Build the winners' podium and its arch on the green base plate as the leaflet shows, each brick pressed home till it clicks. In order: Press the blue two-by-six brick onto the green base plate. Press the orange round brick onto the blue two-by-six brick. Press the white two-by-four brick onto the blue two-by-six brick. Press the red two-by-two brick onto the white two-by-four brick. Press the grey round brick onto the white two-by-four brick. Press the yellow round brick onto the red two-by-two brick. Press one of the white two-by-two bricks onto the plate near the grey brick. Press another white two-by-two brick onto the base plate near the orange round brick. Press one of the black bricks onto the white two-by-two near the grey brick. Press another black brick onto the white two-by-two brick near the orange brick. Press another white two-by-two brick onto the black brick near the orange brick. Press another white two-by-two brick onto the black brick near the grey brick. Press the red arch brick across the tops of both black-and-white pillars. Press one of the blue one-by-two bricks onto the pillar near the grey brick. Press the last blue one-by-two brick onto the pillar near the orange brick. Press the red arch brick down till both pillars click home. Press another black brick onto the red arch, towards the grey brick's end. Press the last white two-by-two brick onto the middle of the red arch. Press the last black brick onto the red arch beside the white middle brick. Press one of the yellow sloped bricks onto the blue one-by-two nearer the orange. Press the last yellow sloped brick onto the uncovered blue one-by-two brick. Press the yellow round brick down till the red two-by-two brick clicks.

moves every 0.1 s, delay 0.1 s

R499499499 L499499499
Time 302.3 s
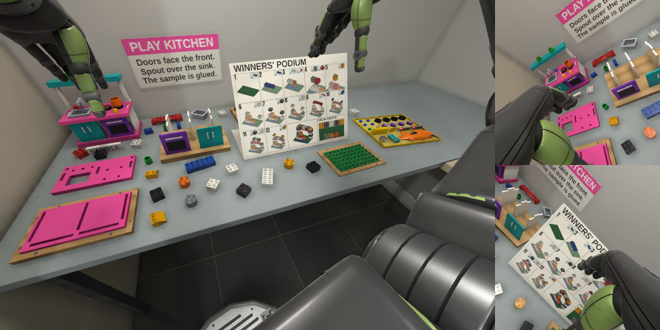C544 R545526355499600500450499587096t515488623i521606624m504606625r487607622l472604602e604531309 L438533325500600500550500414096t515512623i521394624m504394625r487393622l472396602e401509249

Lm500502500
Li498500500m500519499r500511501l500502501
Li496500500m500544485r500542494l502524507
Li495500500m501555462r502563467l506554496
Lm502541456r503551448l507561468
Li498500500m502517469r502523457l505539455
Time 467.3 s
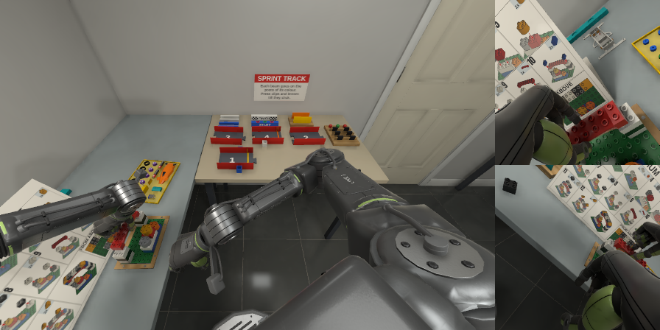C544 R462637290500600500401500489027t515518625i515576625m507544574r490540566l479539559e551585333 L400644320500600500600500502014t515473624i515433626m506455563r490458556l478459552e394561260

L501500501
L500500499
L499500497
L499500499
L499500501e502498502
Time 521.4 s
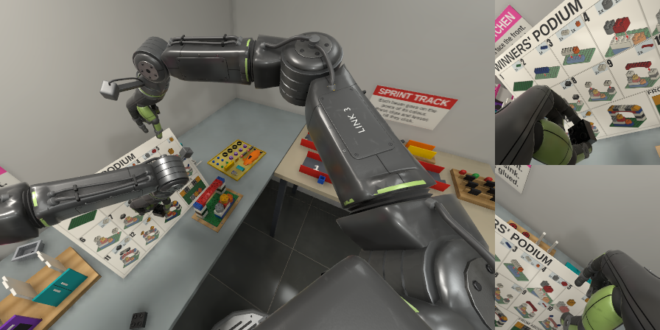C544 R430575361501600500413500549026t515518624i515575625m506543575r490541566l479539560e526526331 L436623328500600499597500475014t515473624i515434625m507455563r490458556l478458551e405555270

L540500537501511500500e540516520
L540503536501512499500e538526515
L536511533501511499500e539531511
L530519527501509500500e538531507
L518524516501506500500e527528502
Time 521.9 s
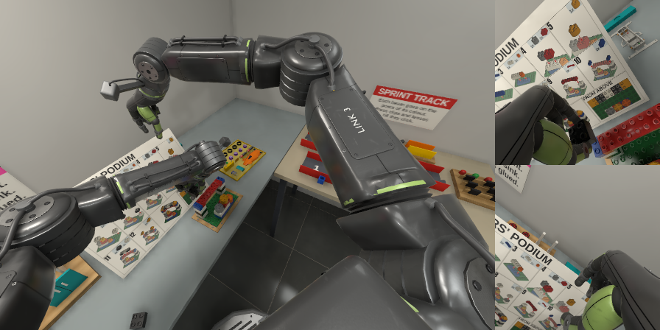C544 R430576361500600500413500549026t515518624i515575625m506543575r490541566l479539560e526526331 L457627348500600499590499456014t515473624i515434625m507455563r490458556l478458551e427565280

L506525505501504500500
L499515500
hold
hold
L499499498
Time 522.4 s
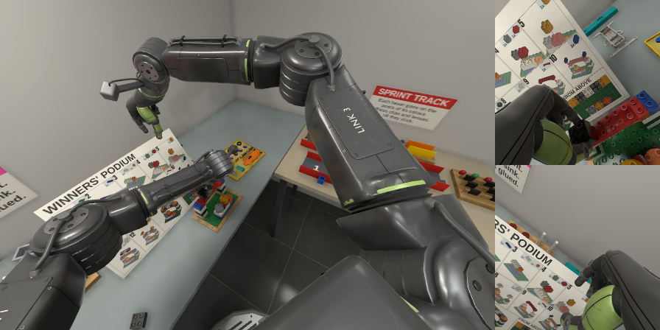C544 R430576361500600500413500549026t515518624i515575625m506543575r490541566l479539560e526526331 L460635351500600499588500452014t515473624i515434625m507455563r490458556l478458551e434573280

hold
hold
R499499498 L499499498
R498499496 L498499497
L498499497
hold
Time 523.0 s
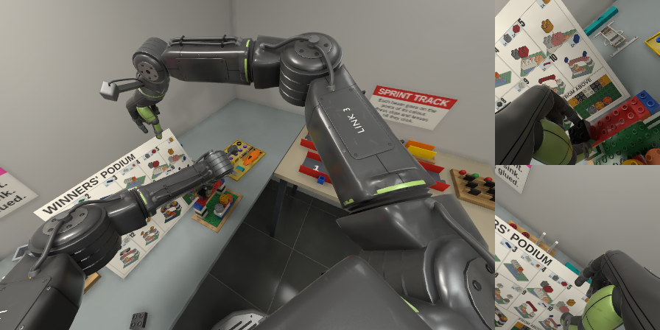C544 R430576361500600500413500549026t515518624i515575625m506543575r490541566l479539560e525526331 L460635351500600500588500452014t515473624i515434625m507455563r490458556l478458551e433573280

hold
L500499498
hold
L500503500
L501507502499499501500
L501507501e510511498
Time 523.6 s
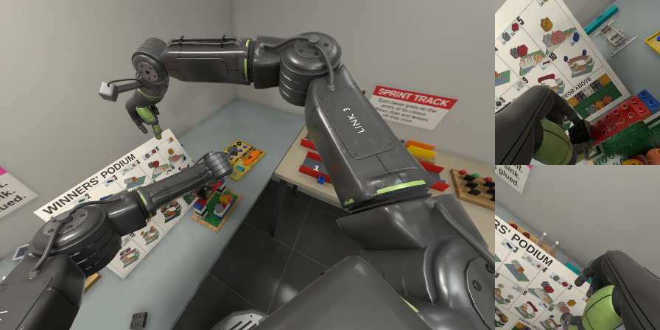C544 R430576360500600500413500549026t515518624i515575625m506543575r490541566l479539560e525526331 L460636351500600499588500452014t515473624i515434625m507455563r490458556l478458551e434574280

L501504499
L500502499
L500500501
L499500500
L498500498
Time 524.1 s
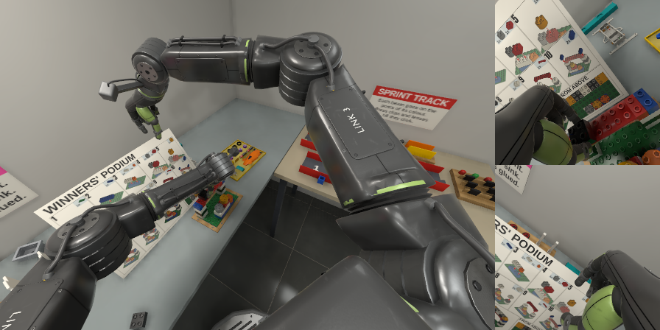C544 R430576361500600501413500549026t515518624i515575625m506543575r490541566l479539560e525526332 L460638352499600499588500453014t515473624i515434625m507455563r490458556l478458551e437577280

L498500499
L499501500
L500504499
L500508497
L500510497499500499500
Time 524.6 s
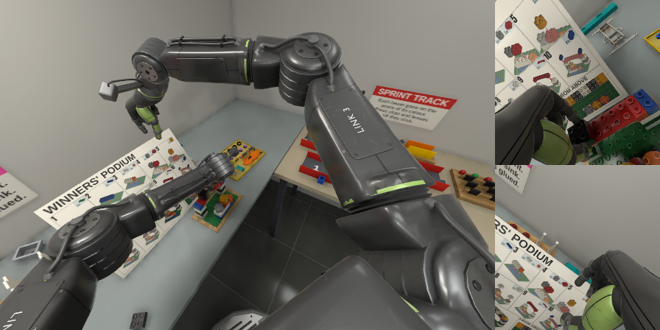C544 R430576361500600500413500549026t515518624i515575625m506543575r490541566l479539560e525526332 L460639352499600499588500453014t515473624i515434625m507455563r490458556l478458551e437577280

L500510497
L500510497
hold
hold
L500505498t502480494i503520494
L500501497500500500500t501500500i500501500
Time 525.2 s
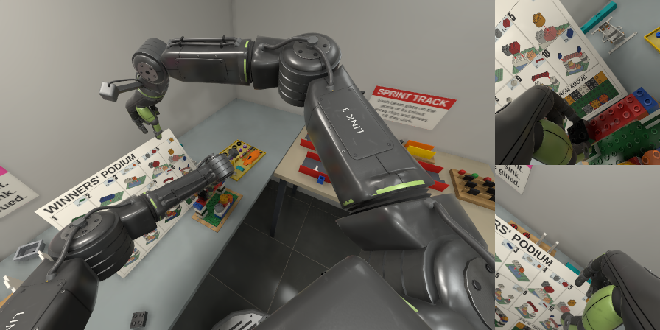C544 R430576361500600501413500549026t515518624i515575625m506543575r490541566l479539560e525526332 L460640353499600499588500453014t515473624i515434625m507455563r490458556l478458551e437578280

L500500497t500502500i500498500
Lt500504500i500496500
Lt500509500i500491500m500501503r500501502l500501501
L500496498t500509500i500491500m500501506r500503503l500500503
L500484498t500505500i500496500r500501506l500501503
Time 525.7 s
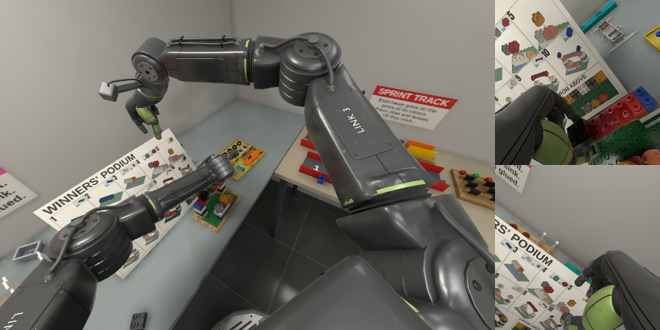C544 R430576360500600500413500549026t515518624i515575625m506543575r490541566l479539560e525526331 L460640352499600498588500452022t515478624i515428626m507455563r490458556l478458551e437578279

L500470499t500501500m500500506l501502506
L499458499500501500500t500499500m499500505r500500503
L498450497500502500500m499501505r500500502l500500503
L494447492500502500500r500500502l500500502e482466502
L487450487500502500500m500500502r500500502e475461499
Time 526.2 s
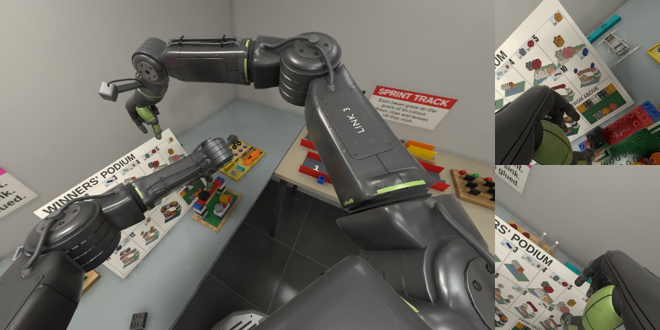C544 R430576360500600500413500549026t515518624i515575625m506543575r490541566l479539560e525526331 L460623352499600499587500451028t515483624i515424626m506456572r490460563l478460558e433570280

L476459479500502500500r500500502e463464491
L467470472500502500500r500500502e457475485
L461482467e454488479
L459492465499502499500e452495473
L458499464499502500500
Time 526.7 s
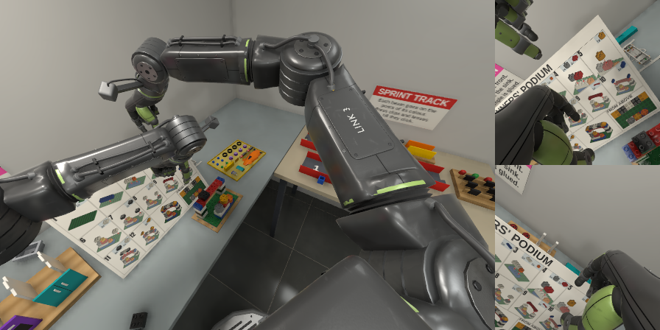C544 R430576360500600501413500549026t515518624i515575625m506543575r490541566l479539560e525526331 L446604340499600500586501448028t515483624i515424626m506456574r490460566l478461559e412554274

L459499464500502500500
L459499464500502500500
L459499464e462498460
L459500464499501500500
R500500497 L459499465499502500500
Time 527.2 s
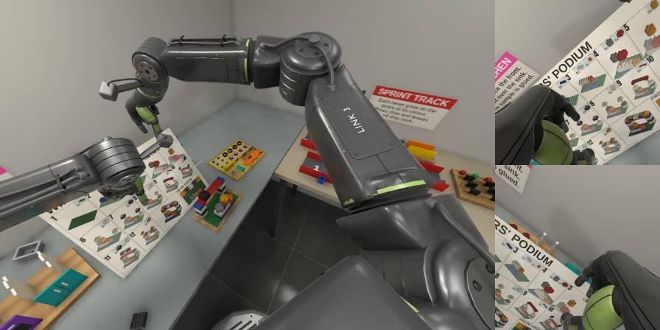C544 R430576360500600500413500549026t515518624i515575625m506543575r490541566l479539560e526526331 L423603321499600500584500445028t515483624i515424626m506456574r490460566l478461559e389554255

R500506488500498500500 L460499465500502500500
R501513477500495500500 L460499465500502500500
R501520467500494501500 L459499465500502500500e480497446
R500523463500494501500 L462499467
R501515475500496500500 L478499479500501500500
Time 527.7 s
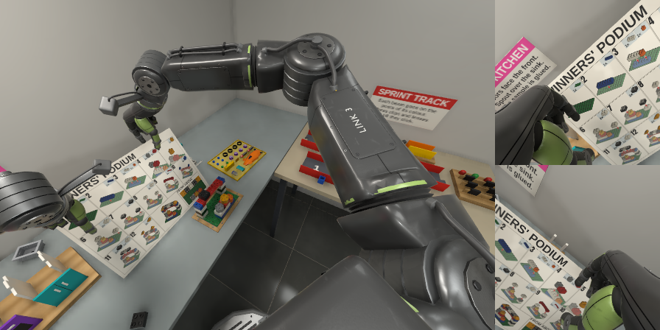C544 R430581352500600501410500544026t515518624i515575625m506543575r490541566l479539560e528526332 L401603302500600500582500442028t515483624i515424626m506456574r490460566l478461559e375554226

R502505491
L501499501
R502500502
hold
R501498498500499500500
